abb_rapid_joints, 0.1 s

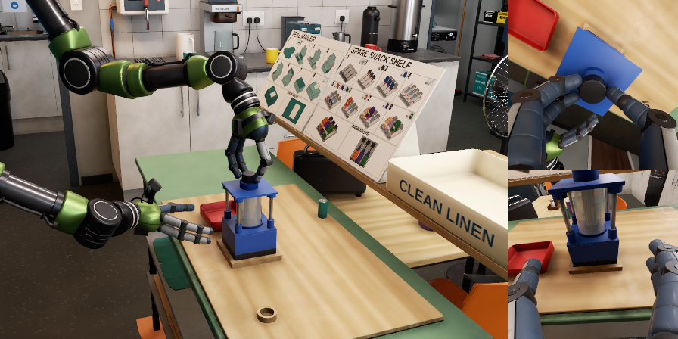R joints 4 -28 86 105 -46 -22, 425 -160 116, 96 0 -27, 0 -100 0, 126, tips 0 -75 146, 12 74 147, -12 74 147. L joints -36 26 74 19 -65 149, 549 -160 213, 0 1 -100, 44 -90 -1, 29, tips 0 24 144, 12 -22 146, -12 -24 146. Torso joints 845. Base. Camera 167 -1205 644, 33 88 -35, 94 -35 1
T_ROB_R: MoveAbsJ [3.9,-28.0,86.4,105.2,-45.5,-22.3], vmax, fine, tool0;
T_ROB_R: g_MoveTo 126.1;
T_ROB_R: Set_thumb [0.0,-75.0,145.5];
T_ROB_R: Set_index [11.5,73.7,146.7];
T_ROB_R: Set_middle [-11.5,73.7,146.7];
T_ROB_L: MoveAbsJ [-36.0,25.8,74.1,19.2,-65.0,149.4], vmax, fine, tool0;
T_ROB_L: g_MoveTo 29.5;
T_ROB_L: Set_thumb [0.0,23.8,144.3];
T_ROB_L: Set_index [11.5,-21.6,145.8];
T_ROB_L: Set_middle [-11.5,-24.0,146.3];
Set_torso [844.8];
Set_base [0.0,0.0,0.0];

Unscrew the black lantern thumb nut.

T_ROB_R: Set_thumb [0.0,-74.8,145.6];
T_ROB_R: Set_index [11.5,73.6,146.8];
T_ROB_R: Set_middle [-11.5,73.6,146.8];
T_ROB_L: MoveAbsJ [-33.2,30.1,67.1,35.0,-77.6,117.6], vmax, fine, tool0;
T_ROB_L: g_MoveTo 30.3;
T_ROB_L: Set_thumb [0.0,23.8,143.3];
T_ROB_L: Set_index [11.5,-23.6,145.8];
T_ROB_L: Set_middle [-11.5,-24.3,146.3];
Set_base [0.0,0.1,0.0];
